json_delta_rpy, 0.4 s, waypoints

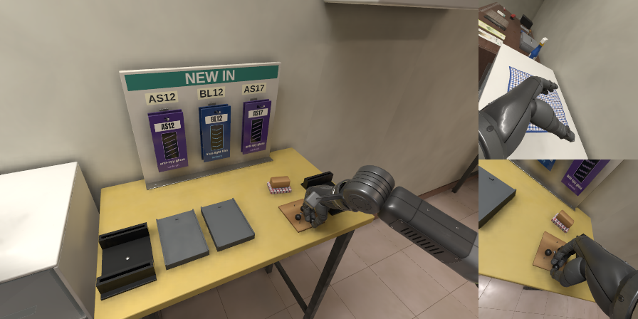R 437 -413 20, 1 0 -100, 99 -17 1, 7, tips 16 33 124, 24 54 125, 6 57 125, -10 41 57, -21 41 52. L 594 318 220, 98 -1 -18, -1 -100 1, 96, tips 15 12 123, 21 -105 124, 4 -106 126, -13 -107 122, -28 -105 102. Base. Head -24 29. Camera 124 -38 500, 75 -36 -56, -40 -91 4

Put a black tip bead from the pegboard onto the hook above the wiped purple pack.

{"right": {"position": {"x": 1.3, "y": 0.2, "z": 21.1}, "grip": 0.00, "thumb": {"thumb_x": 0.1, "thumb_y": 11.1, "thumb_z": -3.0}, "index": {"index_x": -1.4, "index_y": -6.2, "index_z": -2.2}, "middle": {"middle_x": 0.5, "middle_y": -4.8, "middle_z": -1.9}, "ring": {"ring_x": -0.4, "ring_y": 1.3, "ring_z": -0.7}, "little": {"little_x": 0.2, "little_y": 0.4, "little_z": -0.4}}, "left": {"rotation": {"roll": -0.1, "pitch": 0.0, "yaw": 0.0}, "thumb": {"thumb_x": 0.0, "thumb_y": 0.1, "thumb_z": 0.2}, "index": {"index_x": 0.0, "index_y": -0.9, "index_z": -0.1}, "middle": {"middle_x": 0.1, "middle_y": 0.5, "middle_z": -0.1}, "little": {"little_x": -0.1, "little_y": -0.3, "little_z": 0.0}}, "base": {"forward": 0.0, "left": -0.1, "turn_left": 0.0}}
